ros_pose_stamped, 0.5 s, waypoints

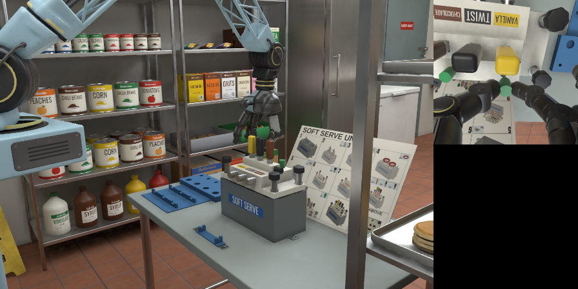R 748 -159 239, 1 7 -100, 16 99 7, 11, tips 0 -18 175, 30 95 176, 0 16 177, -30 108 171. Base. Camera -203 -892 527, 69 68 -23, 70 -72 -3
pose: {position: {x: 0.7481, y: -0.1589, z: 0.2386}, orientation: {x: 0.078, y: 0.996, z: 0.034, w: 0.001}}
gripper: {position: 0.0108}
thumb: {thumb_x: 0.0000, thumb_y: -0.0183, thumb_z: 0.1749}
index: {index_x: 0.0303, index_y: 0.0954, index_z: 0.1763}
middle: {middle_x: 0.0000, middle_y: 0.0158, middle_z: 0.1772}
ring: {ring_x: -0.0303, ring_y: 0.1076, ring_z: 0.1706}
base: {forward: 0.0000, left: 0.0000, turn_left: 0.000}

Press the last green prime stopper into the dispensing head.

pose: {position: {x: 0.7477, y: -0.1585, z: 0.2258}, orientation: {x: 0.079, y: 0.996, z: 0.034, w: 0.001}}
gripper: {position: 0.0003}
thumb: {thumb_x: 0.0000, thumb_y: 0.0079, thumb_z: 0.1619}
index: {index_x: 0.0303, index_y: 0.0953, index_z: 0.1764}
middle: {middle_x: 0.0000, middle_y: -0.0240, middle_z: 0.1539}
ring: {ring_x: -0.0303, ring_y: 0.1079, ring_z: 0.1701}
